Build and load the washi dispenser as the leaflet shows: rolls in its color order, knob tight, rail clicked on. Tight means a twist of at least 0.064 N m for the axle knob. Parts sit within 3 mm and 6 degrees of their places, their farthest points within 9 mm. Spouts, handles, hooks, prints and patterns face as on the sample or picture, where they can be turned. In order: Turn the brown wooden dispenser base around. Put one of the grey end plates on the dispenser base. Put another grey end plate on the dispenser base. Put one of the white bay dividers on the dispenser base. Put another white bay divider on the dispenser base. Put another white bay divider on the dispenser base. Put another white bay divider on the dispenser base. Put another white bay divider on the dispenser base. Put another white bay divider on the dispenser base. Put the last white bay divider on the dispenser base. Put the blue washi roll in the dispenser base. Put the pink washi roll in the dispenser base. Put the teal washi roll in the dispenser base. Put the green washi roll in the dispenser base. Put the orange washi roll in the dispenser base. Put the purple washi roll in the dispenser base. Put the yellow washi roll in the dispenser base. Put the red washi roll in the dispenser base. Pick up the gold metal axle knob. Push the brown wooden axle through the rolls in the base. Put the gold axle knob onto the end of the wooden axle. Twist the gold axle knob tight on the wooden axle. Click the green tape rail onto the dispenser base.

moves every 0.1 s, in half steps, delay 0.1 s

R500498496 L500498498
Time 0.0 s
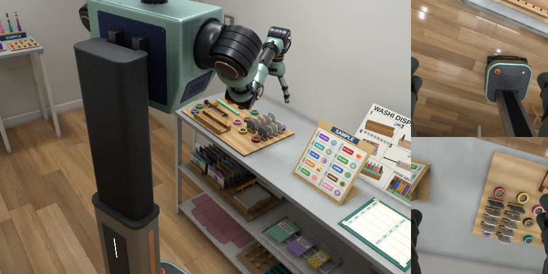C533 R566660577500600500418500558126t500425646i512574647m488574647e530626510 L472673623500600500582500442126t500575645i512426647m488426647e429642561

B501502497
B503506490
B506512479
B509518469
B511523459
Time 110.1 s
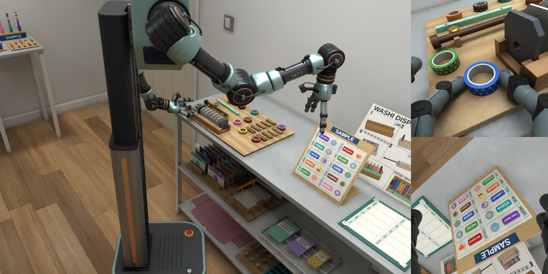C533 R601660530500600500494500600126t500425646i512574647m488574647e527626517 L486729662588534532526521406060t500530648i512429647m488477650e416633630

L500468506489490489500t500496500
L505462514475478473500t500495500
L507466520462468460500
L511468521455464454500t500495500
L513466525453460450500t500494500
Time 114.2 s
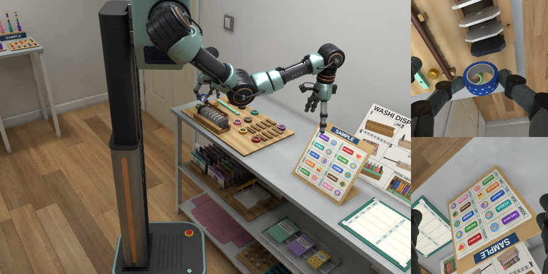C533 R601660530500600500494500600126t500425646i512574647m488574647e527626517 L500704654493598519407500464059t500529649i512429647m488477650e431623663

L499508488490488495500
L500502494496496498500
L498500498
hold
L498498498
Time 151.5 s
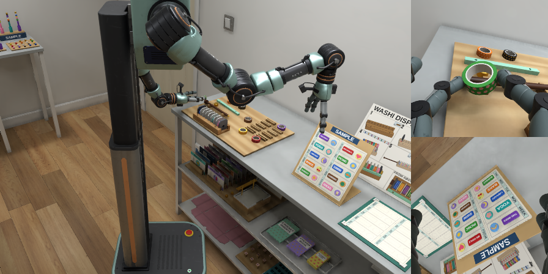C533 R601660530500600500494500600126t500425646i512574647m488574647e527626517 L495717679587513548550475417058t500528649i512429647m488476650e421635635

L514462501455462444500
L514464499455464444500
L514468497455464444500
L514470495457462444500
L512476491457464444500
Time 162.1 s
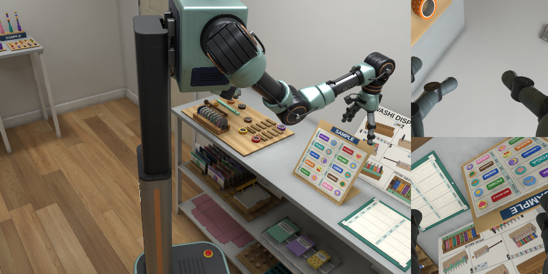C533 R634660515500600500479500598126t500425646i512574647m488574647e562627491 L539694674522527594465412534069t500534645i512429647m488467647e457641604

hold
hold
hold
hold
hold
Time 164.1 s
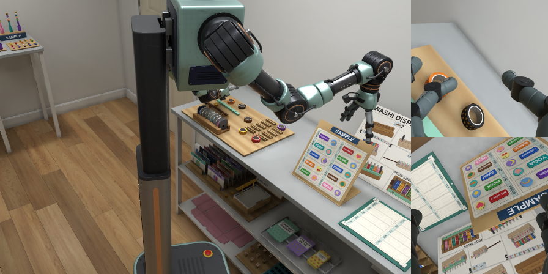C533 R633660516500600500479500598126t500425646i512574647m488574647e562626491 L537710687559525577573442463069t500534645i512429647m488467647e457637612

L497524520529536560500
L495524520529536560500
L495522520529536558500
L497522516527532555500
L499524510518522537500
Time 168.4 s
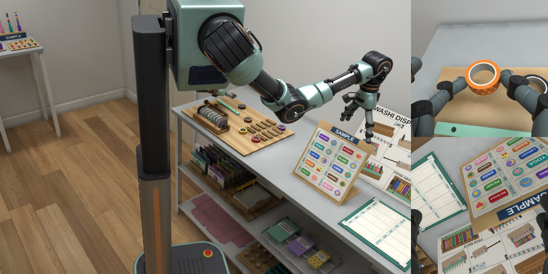C533 R633660516500600500479500598126t500425646i512574647m488574647e562626491 L536715693565544562565510425060t500531648i512429647m488479649e458632620

L492450462473472441500t500495500m501505499
L490466460468470432500m501505499
L490480459468470432500
L490490457468468432500
L492496458468468434500
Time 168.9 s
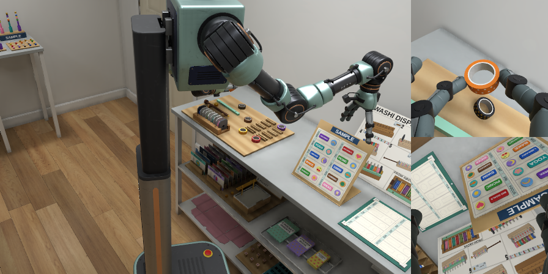C533 R633660516500600500479500598126t500425646i512574647m488574647e562626491 L534705683567524571572453449059t500530649i512429647m488478650e449630616

L492500458468468432500
L492500456468466432500
L492500456468466434500
L492498456466466434500
L492498456466466436500
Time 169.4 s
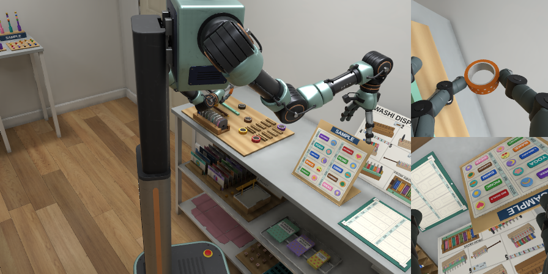C533 R634660516500600500479500598126t500425646i512574647m488574647e562626491 L532705673552509585536408488059t500530649i512429647m488478650e452640602

L492498456466464436500
L492498456467462438500
L492496456465462438500
L491496454465462438500
L491496454465462440500
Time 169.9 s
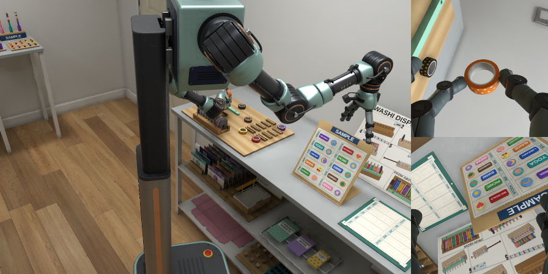C533 R633660516500600500479500598126t500425646i512574647m488574647e562626491 L529704661527515595475406522059t500530649i512429647m488478650e454645590

L492496456465462442500
L492494456463458442500
L491494454461456446500
L492496456463458454500
L492496472478472471500
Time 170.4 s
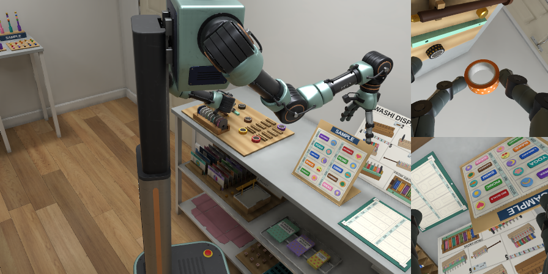C533 R633660516500600500479500598126t500425646i512574647m488574647e562626491 L527704650504539592423443528059t500530649i512429647m488478650e454646582

hold
L498498498
hold
hold
L498498500500500500500
L497498488489488491500
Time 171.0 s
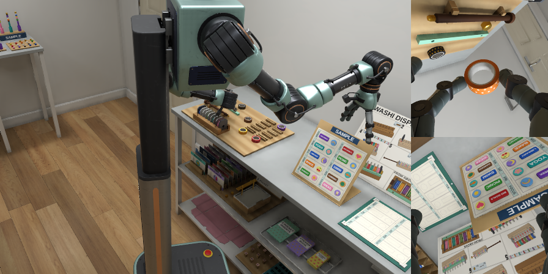C533 R633660516500600500479500598126t500425646i512574647m488574647e562626491 L526704647500545589416452524059t500530649i512429647m488478650e454646581

L492494470472468471500
L490494457460454462500
L487494453456448462500
L489494451454444466500
L487494453450444471500
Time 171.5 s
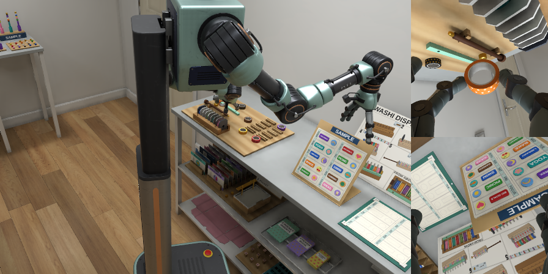C533 R633660515500600500479500598126t500425646i512574647m488574647e562626491 L524704637487571569402482501059t500530649i512429647m488478650e454646584

L487494455448446473500
L486496457450448473500
L488500463461456478500
L488506473471468488500
L495510484484484493500
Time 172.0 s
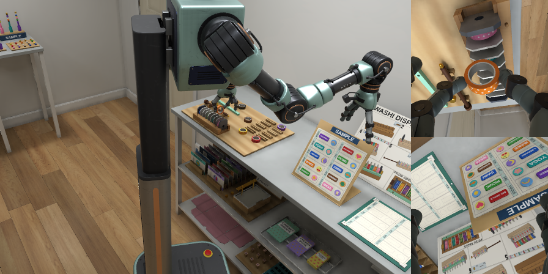C533 R633660516500600500479500598126t500425646i512574647m488574647e562626491 L521705625485595527408497461059t500530649i512429647m488478650e451637608

hold
hold
L498498498500498500500
hold
L498498500500500500500
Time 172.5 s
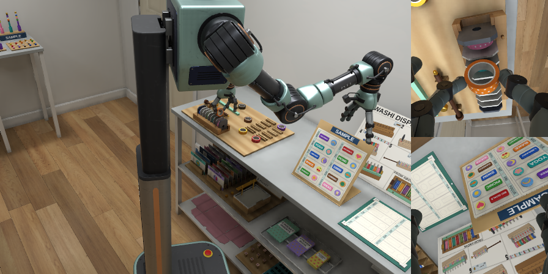C533 R634660515500600500479500598126t500425646i512574647m488574647e562626491 L521706624486597522410497456059t500530649i512429647m488478650e451634612

hold
L498502498
L498508498
L494510502
L492504508
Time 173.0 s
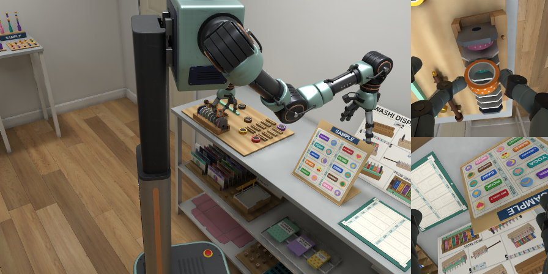C533 R633660516500600500479500598126t500425646i512574647m488574647e562626491 L521707624486597522410497457059t500530649i512429647m488478650e451634611

L492502508502500500500
L496504502504500502500
L500510494508500508500
L503512490515500511500
L505516488517500511500
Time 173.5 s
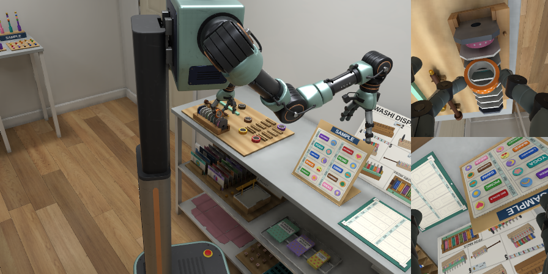C533 R633660516500600500479500598126t500425646i512574647m488574647e562626491 L520710625482595526410495456059t500530649i512429647m488478650e452637608

L503522490515500511500
L502526492510500507500
L500526496508500506500
L500528498
R498498498 L500528498
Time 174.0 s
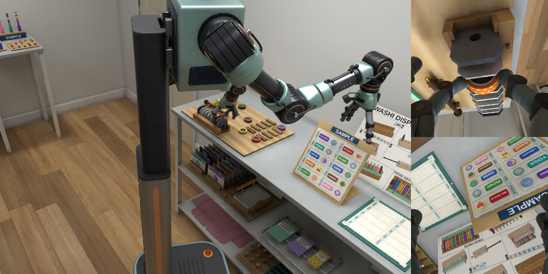C533 R634660516500600500479500598126t500425646i512574647m488574647e562626491 L521716624475590536411492456059t500530649i512429647m488478650e458646592

L500524498
L500516498
hold
L498502498
L498500498
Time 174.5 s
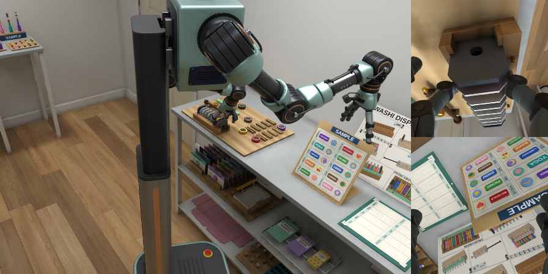C533 R633660515500600500479500598126t500425646i512574647m488574647e562626491 L521721624475590536411493456059t500530649i512429647m488478650e460647590

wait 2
Lt500508499m500493500
Lm500494500
Lt500508499m500494500
Lt500507499m500495500
Lt500501499m500496499
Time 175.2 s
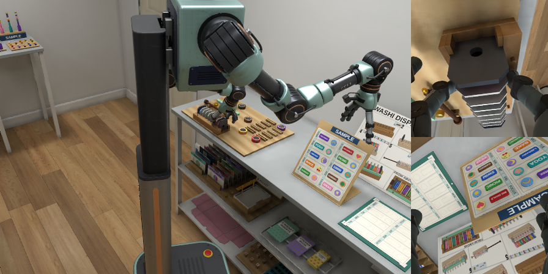C533 R634660515500600500479500598126t500425646i512574647m488574647e562626491 L521721624475590536411493456069t500537648i512429647m488473650e460647590

Lt500497498m500496499
Lt500495498m500496498
Lt500496498m500496498
hold
Lt500499500m500499499
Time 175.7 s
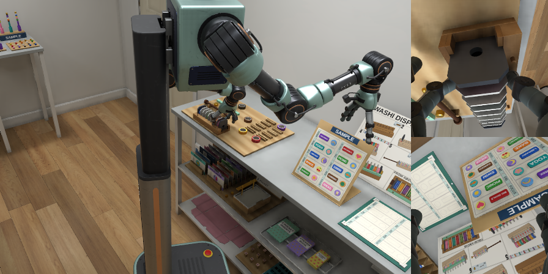C533 R634660515500600500479500598126t500425646i512574647m488574647e562626491 L521721624475590536411493456070t500535646i512429647m488468648e460647589

Lt500499500
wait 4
L498500500
hold
hold
hold
L500478498
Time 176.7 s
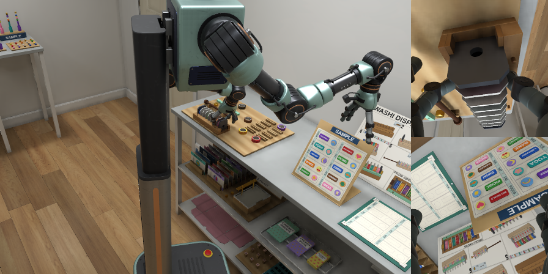C533 R634660515500600500479500598126t500425646i512574647m488574647e562626491 L521722624475590536411493456069t500534646i512429647m488467647e460647590

L504456498500498498500
L522442501501486484500
L546438501502472470500
L568460502502460458500
L582484503501452448500
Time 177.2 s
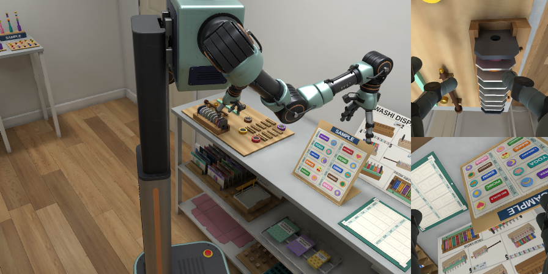C533 R633660515500600500479500598126t500425646i512574647m488574647e562626491 L528710624484593534418507443069t500534646i512429647m488467647e458645595

L586496503501448444500
L586498503501448444500
L586498501501448444500
L586498501501448444500
L586500501501448444500
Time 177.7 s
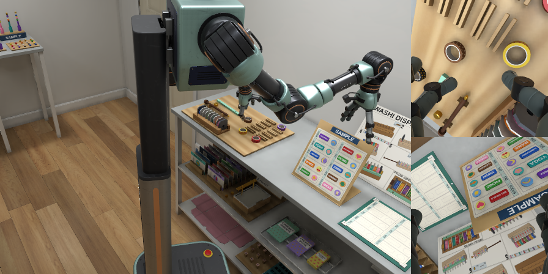C533 R634660516500600500479500598126t500425646i512574647m488574647e562626491 L553709626516592535466539414069t500534646i512429647m488467647e464647595

L588506501501448444500
L588512499501448444500
L584518499503450446500
L582524499503450448500
L580530500501452448500
